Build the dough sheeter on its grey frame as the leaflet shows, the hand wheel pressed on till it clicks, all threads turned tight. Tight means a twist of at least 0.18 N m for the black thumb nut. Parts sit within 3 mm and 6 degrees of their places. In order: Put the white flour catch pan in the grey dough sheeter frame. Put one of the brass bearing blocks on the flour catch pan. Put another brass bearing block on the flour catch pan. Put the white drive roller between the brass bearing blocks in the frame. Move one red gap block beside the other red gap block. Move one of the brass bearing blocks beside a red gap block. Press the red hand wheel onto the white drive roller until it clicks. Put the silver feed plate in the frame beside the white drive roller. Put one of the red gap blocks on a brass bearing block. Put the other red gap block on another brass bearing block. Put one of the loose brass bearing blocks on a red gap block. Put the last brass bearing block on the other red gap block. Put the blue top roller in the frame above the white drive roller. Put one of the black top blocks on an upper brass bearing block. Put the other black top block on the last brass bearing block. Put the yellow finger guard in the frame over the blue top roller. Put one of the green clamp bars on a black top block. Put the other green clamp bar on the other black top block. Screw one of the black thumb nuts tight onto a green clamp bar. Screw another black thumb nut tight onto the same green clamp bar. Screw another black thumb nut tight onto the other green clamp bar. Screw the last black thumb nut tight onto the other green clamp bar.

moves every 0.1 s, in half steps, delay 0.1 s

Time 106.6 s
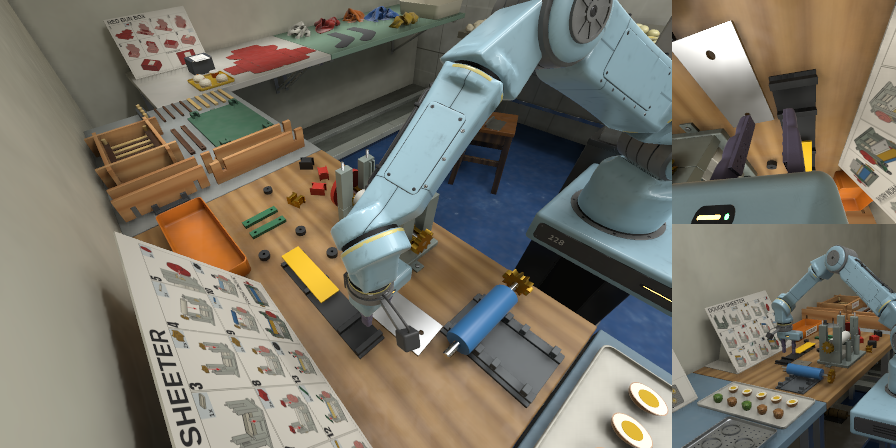C545 R504622312500600498424499435035e559523352

R482498522 B500513500
R484500521 B500513500
R485500519 B500513500
R485500516 B500512500
R485502519 B500511500
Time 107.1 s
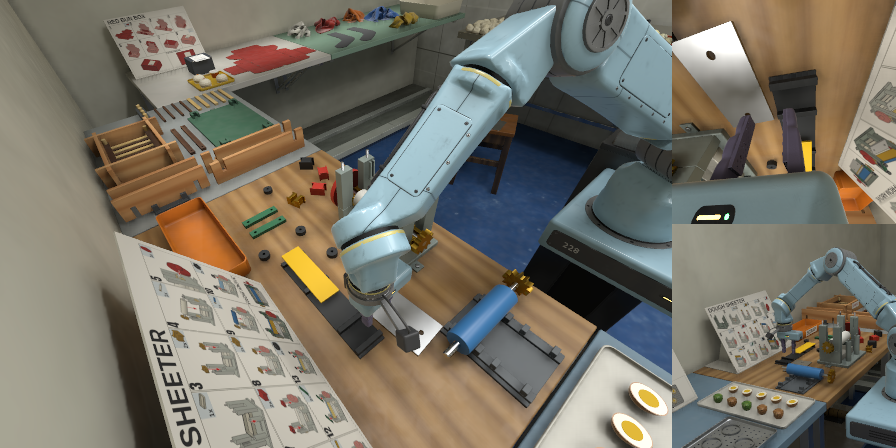C545 R505622312500600498424499435035e562525350

R485500519 B500511500
R486500518 B500512500
R487500515 B500511500
R485500516 B500511500
R485500516 B500510500
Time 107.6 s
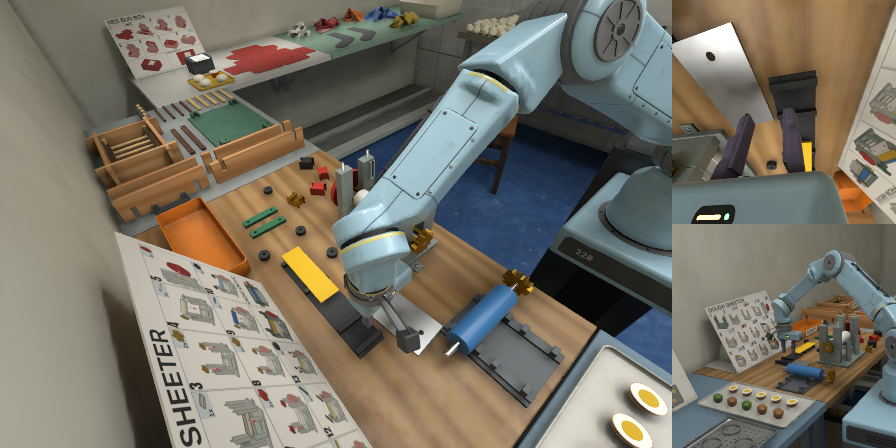C545 R504622312500600498424499435035e565527347

R489500515 B500510500
R488500516 B500510500
R488500516 B500509500
R488500514 B500509500
R490500512 B500509500
